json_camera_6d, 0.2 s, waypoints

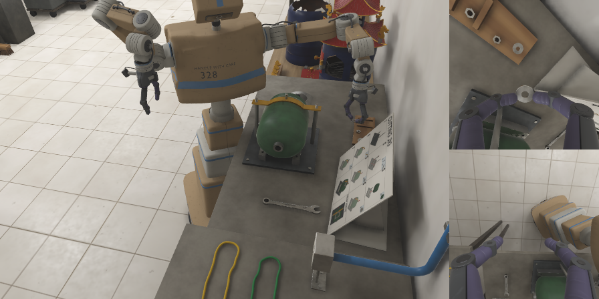R -265 -169 1335, 4 73 68, 25 -67 70, 69, tips 0 -44 146, 0 43 147. L 538 -119 1513, 2 86 51, 37 47 -80, 22, tips 0 21 130, 0 -17 130. Base. Camera 1066, -6 -75 -65
{"right": {"position": [-0.265, -0.169, 1.335], "rotation": [-0.968, -0.137, 0.210, 0.247, -0.667, 0.703], "gripper": 0.069, "thumb": [0.000, -0.044, 0.146], "index": [0.000, 0.043, 0.147]}, "left": {"position": [0.538, -0.119, 1.513], "rotation": [0.928, -0.206, 0.311, 0.372, 0.467, -0.802], "gripper": 0.022, "thumb": [0.000, 0.021, 0.130], "index": [0.000, -0.017, 0.130]}, "base": [0.000, 0.000, 0.000]}

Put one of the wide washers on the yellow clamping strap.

{"right": {"position": [-0.265, -0.169, 1.335], "rotation": [-0.968, -0.135, 0.212, 0.247, -0.667, 0.703], "gripper": 0.070, "thumb": [0.000, -0.044, 0.146], "index": [0.000, 0.043, 0.147]}, "left": {"position": [0.490, -0.138, 1.470], "rotation": [0.977, -0.093, 0.192, 0.213, 0.458, -0.863], "gripper": 0.007, "thumb": [0.000, 0.017, 0.129], "index": [0.000, -0.013, 0.129]}, "base": [0.000, 0.000, 0.000]}
